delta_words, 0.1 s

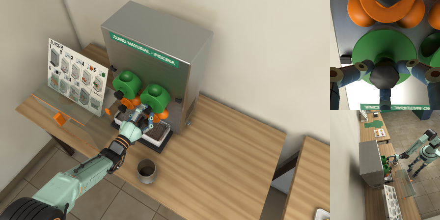R -65 786 494, 50 0 86, -76 -47 44, 37, tips 0 -27 147, 22 13 147, -22 13 147. Base. Camera 1095, 2 84 54, 100 -2 0

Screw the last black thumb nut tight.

R away 1 tipaway 0 close 18t500525486i472484481m529483480 B500500500
